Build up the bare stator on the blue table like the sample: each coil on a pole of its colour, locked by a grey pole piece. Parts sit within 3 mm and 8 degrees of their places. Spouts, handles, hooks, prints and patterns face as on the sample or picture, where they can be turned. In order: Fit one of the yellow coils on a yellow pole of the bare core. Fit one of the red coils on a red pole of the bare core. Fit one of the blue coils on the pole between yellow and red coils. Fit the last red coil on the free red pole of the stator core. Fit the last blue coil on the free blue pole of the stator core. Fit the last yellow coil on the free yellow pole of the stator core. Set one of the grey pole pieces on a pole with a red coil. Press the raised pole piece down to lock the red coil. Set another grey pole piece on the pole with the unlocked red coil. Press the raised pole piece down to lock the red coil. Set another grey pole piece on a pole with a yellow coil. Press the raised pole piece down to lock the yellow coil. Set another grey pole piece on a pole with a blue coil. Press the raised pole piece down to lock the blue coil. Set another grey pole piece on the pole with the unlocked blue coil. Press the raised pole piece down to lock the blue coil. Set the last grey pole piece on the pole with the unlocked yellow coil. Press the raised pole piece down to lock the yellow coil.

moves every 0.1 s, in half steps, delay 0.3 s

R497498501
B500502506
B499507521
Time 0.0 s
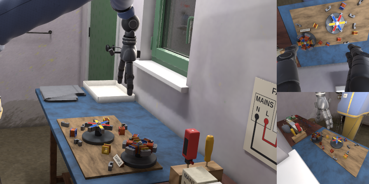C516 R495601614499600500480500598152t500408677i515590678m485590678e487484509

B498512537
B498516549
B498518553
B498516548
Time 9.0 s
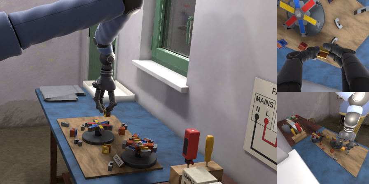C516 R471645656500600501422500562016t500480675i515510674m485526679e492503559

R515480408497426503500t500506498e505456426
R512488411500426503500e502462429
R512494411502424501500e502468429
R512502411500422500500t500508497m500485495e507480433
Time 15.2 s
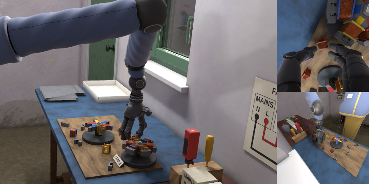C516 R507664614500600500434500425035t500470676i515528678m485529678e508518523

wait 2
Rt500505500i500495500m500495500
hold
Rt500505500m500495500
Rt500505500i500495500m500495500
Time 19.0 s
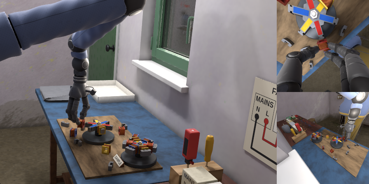C516 R441652636501600496454496412020t500477676i515524678m485515676e492509563

R504498495501498498500t500508497i500487496
R507500495503498500500
R511500496t500507498i500488497m500501501
R515498497t500506498
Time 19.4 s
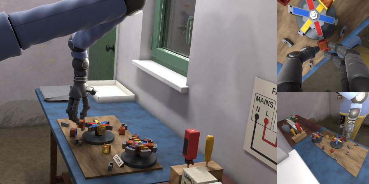C516 R442652635501600496454497411019t500478676i515525679m485514675e493508562

R520498498
R524500497i500489496m500501500
R527500496t500505498m500501500
R525498498i500490497m500502500
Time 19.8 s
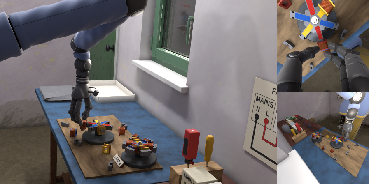C516 R446653635501600497454498411019t500478676i515525679m485515676e494509559

R520498498m500501500
R511498499t500508498i500488497m500499500
R503498500t500509497i500487496m500498499
Rt500510497m500497499
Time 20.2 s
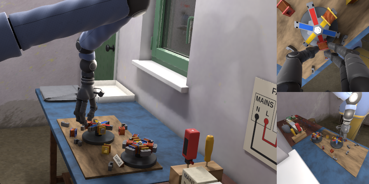C516 R452653634500600497454497411021t500477676i515524678m485516676e496509556

Rt500509497m500498499
Rm500499500
Rt500508497i500488496m500501500
Ri500489496
Rt500504499i500494498
Rt500500501i500499500m500499500
R497498500t500498500i500501500m500501500
R495498496t500497500i500502500m500503500
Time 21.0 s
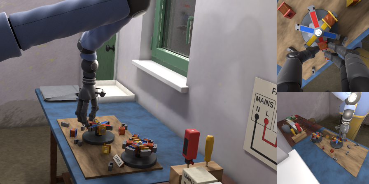C516 R452653634501600497454498411020t500478676i515525679m485515676e496509555

R490490497t500496499i500504500m500504500
R479480500t500496500m500508501
R455478504502498501500t500497500i500501500m500508502e488484511
R427488506503496500500i500499499m500507502
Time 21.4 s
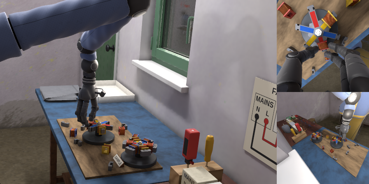C516 R452652633501600497454498411025t500474677i515526679m485517676e496508555

R420502505503496500500m500505501
R432514506502496501500
R455518504503496503500
R475518502
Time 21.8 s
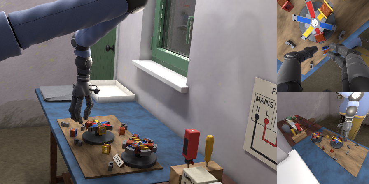C516 R441649634501600499456499410033t500471677i515528678m485525678e493507561

R489512501
R493504502
hold
R497498500
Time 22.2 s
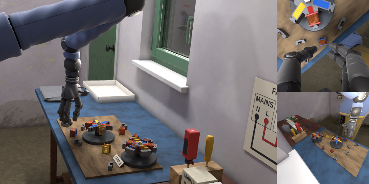C516 R432653634500600500458500409034t500471677i515527678m485527678e492510564

hold
hold
hold
R499512502498502499500t500497500i500503500m500504500
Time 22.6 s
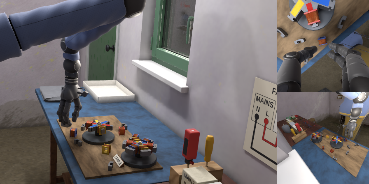C516 R432654634500600500458500409034t500471677i515527678m485527678e492511564

R499528502
R499536502500502497500
R500536500e502524513
R498530499e504520508
R497520500e505520504
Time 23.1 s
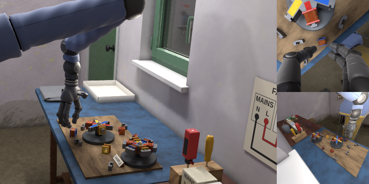C516 R432658634500600499457499410039t500468677i515530678m485530678e492515567

R497508500500500500500e503510500
hold
hold
hold
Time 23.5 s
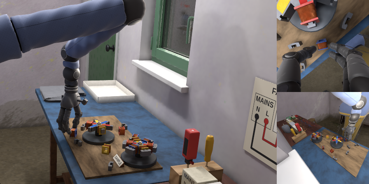C516 R432664634501600500457500410040t500468677i515530678m485531678e493518568

hold
R499498502
R499496502502500501500
hold
hold
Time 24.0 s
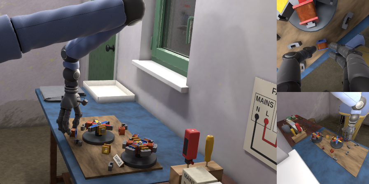C516 R432664634500600500457500410040t500468677i515530678m485531678e493518568

hold
R497498503t500509500i500492500m500492500
Rt500503499i500498500m500499500
Rt500510497i500493498m500493498
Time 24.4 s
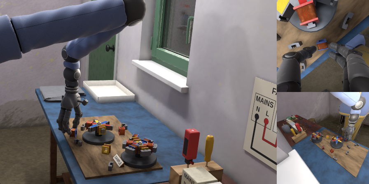C516 R432664634500600500457500410040t500468677i515530678m485531678e493518567

Rt500505500i500495500m500496500
Rt500503501
Rt500497501i500502501
Rm500496501
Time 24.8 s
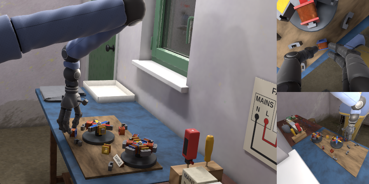C516 R433664635500600500457500410027t500476675i515525677m485525677e493518567

Rt500508498i500494498m500496499
Rt500518495i500486496m500490497
Rt500525491i500480494m500486494
Rt500520491i500480493
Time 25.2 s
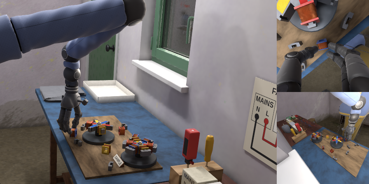C516 R433664635500600500457500410026t500475676i515526678m485521678e493518567

Rt500516494i500480494m500494498
R500492497t500511496i500481494m500501501
R503480490500498500500t500508497i500482495m500504502
R514468478498484499500t500506498i500484495m500505502
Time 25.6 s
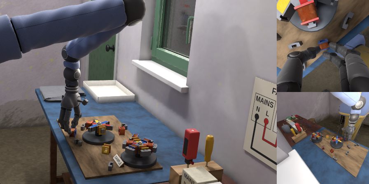C516 R433664635500600500457500410014t500482675i515528679m485509673e493518567

R525462461500460497500t500505499i500485496m500505502
R531464453500442497500t500505499i500486496
R531470450498432499500t500505498m500503501e507456448
R531476453496428499500t500505498i500488497m500503501e503456453
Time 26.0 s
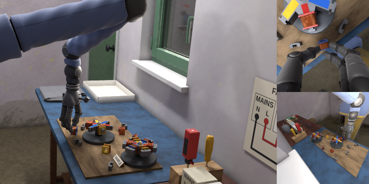C516 R436658629501600500470500404017t500480676i515527679m485513675e494511561

R532478456497430497500t500504498i500489497e502462454
R529484459497434497500m500502501e505472457
R528488464497444497500i500488496e507480461
R523496472496458499500t500507498e506488471
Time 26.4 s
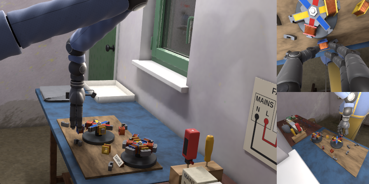C516 R444653619502600500523499403020t500479676i515526679m485516676e495501550

R517504483497478500500i500487496m500499499e505498481
R511504493500492500500t500509497
hold
R497500500498500499500t500508497
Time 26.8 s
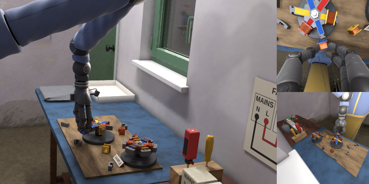C516 R449652612502600499553498415020t500478676i515525679m485517677e496498544

hold
hold
hold
R502498504t500509497i500486496m500499500
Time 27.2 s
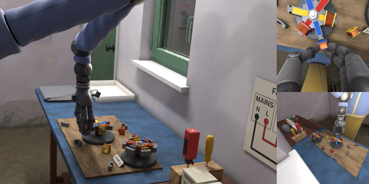C516 R450652612503600499553497415020t500478676i515525679m485516676e496498544

R505498510501498498500
R505498512
R505498512
R508498515
R512500520
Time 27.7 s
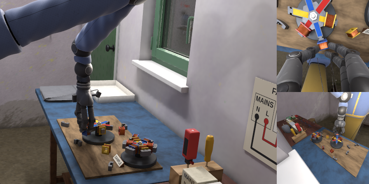C516 R451652613503600499554498416019t500479676i515525679m485515676e496498544

R515500523t500508497i500487496m500501500
R516498524
R513500519t500507498
R507500514
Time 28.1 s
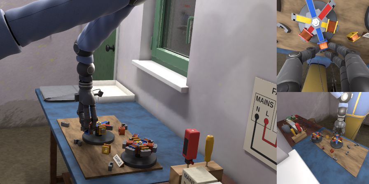C516 R454653617503600499554498416019t500479676i515526679m485515676e496499545

R504498508t500508498i500486496
Rm500499500
Ri500487496
hold
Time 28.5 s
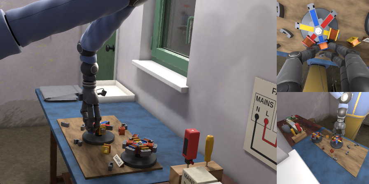C516 R456653620503600499554498416019t500479676i515526679m485516676e496500546

Rt500506498i500488497m500501501
Ri500489497
Rt500504499i500492498
Rt500501499i500497499m500500499
R499498502500500500500t500499500i500501500
R500496497t500498500i500502500m500502499
R503494497t500496500i500503500m500504500
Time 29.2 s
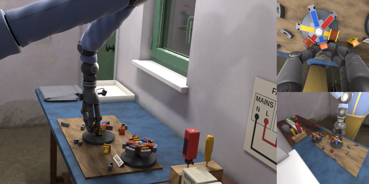C516 R456653620503600499554498416020t500479676i515526679m485516676e496500546

R504482501t500496500i500504500m500505501
R509468508t500494500i500501500m500507502e493478489
R531460526t500495500i500499499m500507502e492474491
R555460546t500494500i500498499m500506501e495484493
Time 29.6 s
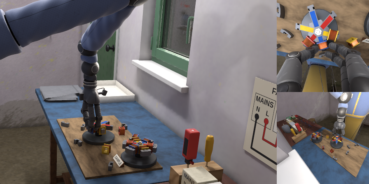C516 R457651620503600499555498416027t500474677i515529679m485519676e496499545

R575478560502502501500t500497500i500498499m500504501e499502504
R582498567t500501500e503516515
R584510568500502503500e504528527
R581518565502504501500m500501500
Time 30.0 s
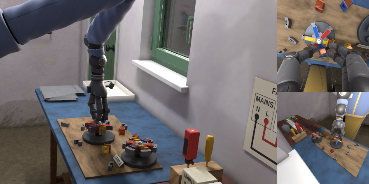C516 R468644629502600500554498416035t500469676i515528678m485526677e494495544

R575522560
R566524553500502500500
R550522540
R534520528
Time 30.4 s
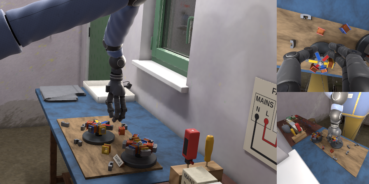C516 R487648643500600500552500415034t500471676i515528678m485527678e495502551

R519518518
R509514511
R502506504501500498500
R499500502
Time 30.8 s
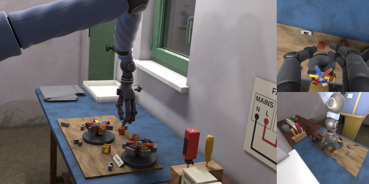C516 R495653650499600499552500414034t500471676i515528678m485527678e495507556

hold
hold
hold
R497510503t500497500i500503500m500503500
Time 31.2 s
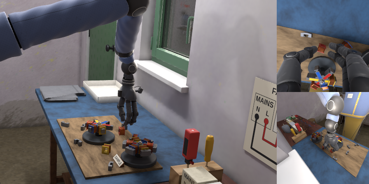C516 R496655650500600500552500414034t500471676i515528678m485527678e495509557

R495524503
R495532503
R497530503
R496526502e502520510
R496518502e501514508
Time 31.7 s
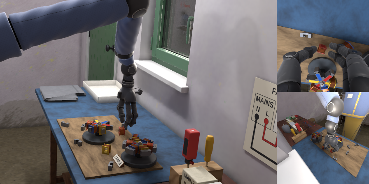C516 R496658651500600500552500414038t500469676i515530678m485530678e496512559

R497506500
R498500499
hold
hold
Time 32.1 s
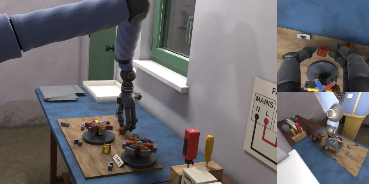C516 R496664651500600500552500414039t500468676i515531678m485530678e496514560

hold
Rt500508500i500492500m500492500
Rt500502500i500498500m500498500
Rt500510497i500493498m500493498
Rt500505500i500495500m500495500
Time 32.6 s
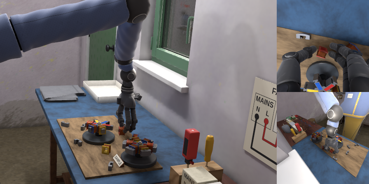C516 R496664651500600500552500414037t500470676i515529678m485529678e496514560

Rt500504500i500496500m500496500
Rt500496501i500497501m500502501
Rt500503499i500498500m500497499
Rt500513495i500492497m500490497
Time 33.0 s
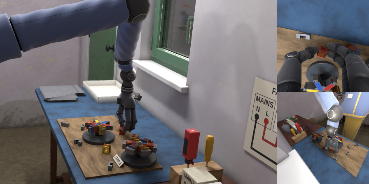C516 R496664651500600500552500414026t500476676i515523678m485525678e496514560

Rt500522492i500486495m500483495
Rt500521492i500486495m500481494
R497492497500502500500m500479493
R496480492t500515495
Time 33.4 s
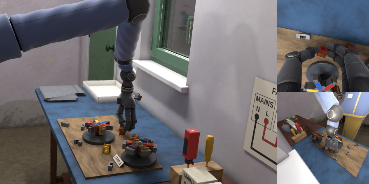C516 R496664651500600500552500414019t500479675i515515675m485525678e496514560

R494466476500506500500t500512496i500501501m500480494
R491456455497518500500t500509497i500503502m500482495
R486456439496528502500t500507497i500505502m500484495
R486462433493532502500t500505498i500506502m500486496
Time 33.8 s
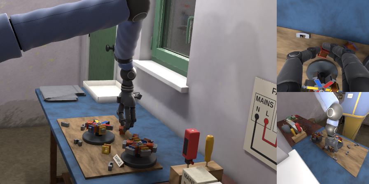C516 R495660648500600500550500413013t500481675i515507673m485527679e496511557

R485474440493530502500t500503499i500506502m500487496
R485486453494524500500m500488496
R486494470497516500500m500486496
R487502481497508500500t500507498
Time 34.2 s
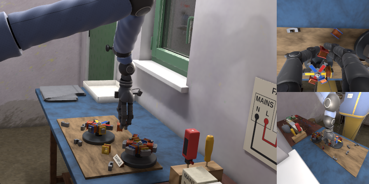C516 R493652634499600497529497404018t500480675i515513675m485527679e499507545

R491506489i500499500m500486496
R494502498t500509497
hold
Rt500508497
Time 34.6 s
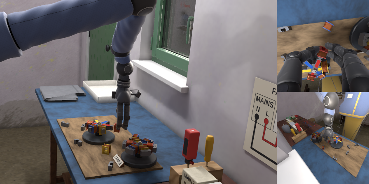C516 R491653629499600495522496402019t500478676i515515676m485525679e500507541

Rt500508498m500488497
Rt500507498m500489497
Ri500501500m500488496
Rt500506498m500489497
Rt500505498i500502500
R496498502m500490497
R492496504503500500500m500489496e500500500
R486494504t500507498i500499500m500488496
R485494503t500508498i500498500m500487496
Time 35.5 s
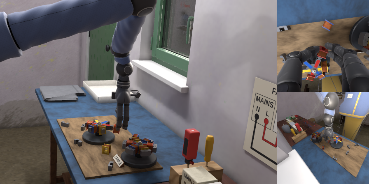C516 R491653629499600495522496403020t500478676i515515676m485525679e500507542

R481498505t500510497m500487496
R476498503
R471498504t500508497m500488497
R469498505t500507498i500501500m500489497
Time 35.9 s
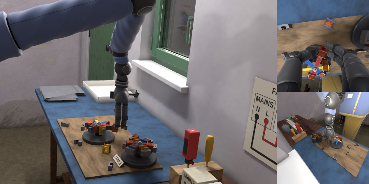C516 R488652630499600496522497402019t500478677i515515676m485525678e500506542

R472498505t500506498m500490497
R476498503t500505498i500502500
R485498503t500504499i500502501m500490497
hold
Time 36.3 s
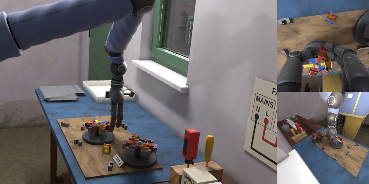C516 R482652631499600496522497402019t500478676i515514676m485526679e499506544

Rt500505498m500488496
hold
Rm500490497
hold
